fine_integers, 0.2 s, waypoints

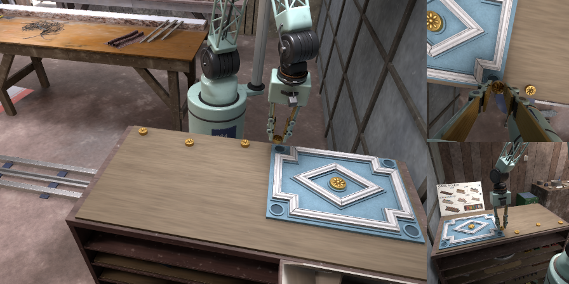R 491 86 94, -9 2 -100, -42 -91 2, 32. Base. Camera 1277 -378 786, -74 21 -64, 26 96 1
49084,8557,9429,30644,-6688,-1395,3245,0,0,0

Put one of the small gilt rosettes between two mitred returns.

49763,9749,8087,30751,-7197,-1270,2286,-9,-18,0
